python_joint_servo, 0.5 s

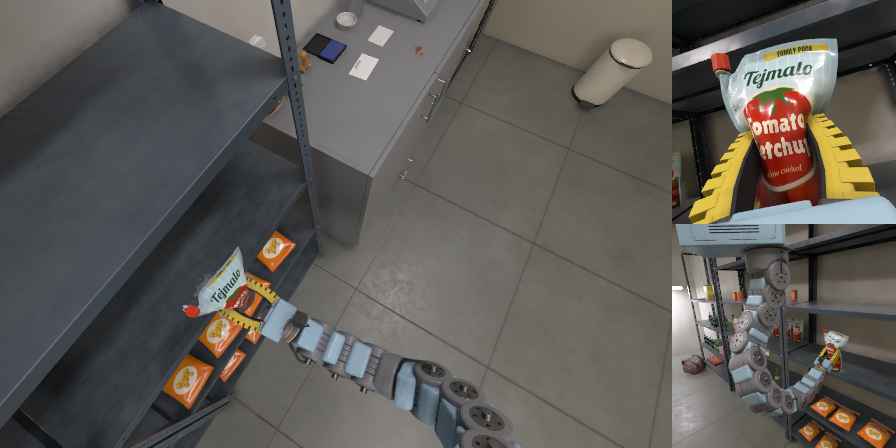R joints -37 -13 18 27 -139 -18 -10, 436 144 194, 68 56 48, 64 -77 0, 45. Torso joints 422. Base. Camera 272 -21 818, 34 -14 -93, -38 -93 0
arm.servo_j([-0.646, -0.223, 0.321, 0.470, -2.433, -0.310, -0.176])
arm.gripper.move(0.045)
torso.move(0.422)
base.move(0.000, 0.000, 0.000)

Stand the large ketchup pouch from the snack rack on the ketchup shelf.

arm.servo_j([-0.652, -0.223, 0.316, 0.470, -2.437, -0.311, -0.178])
arm.gripper.move(0.040)
base.move(-0.038, 0.050, 0.000)
